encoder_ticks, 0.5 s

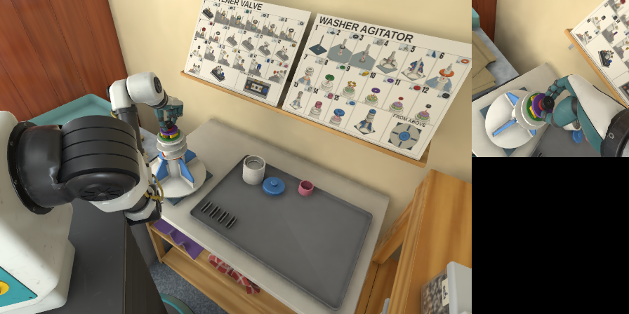R joints 21 0 116 -19 -103 20, 469 -282 278, 0 -1 -100, 86 -51 0, 33, tips 16 24 124, 24 72 126, 6 72 125, -10 43 56, -22 41 51. Torso joints 426. Base. Camera -299 -286 820, 70 -22 -68, -27 -96 3
2288,2044,3370,1832,874,2280,33,16,24,124,24,72,126,6,72,125,-10,43,56,-22,41,51,426,0,0,2048

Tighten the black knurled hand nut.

2244,2353,3426,2474,949,2033,35,16,22,124,24,72,126,6,72,125,-10,41,62,-21,40,57,426,0,0,2048
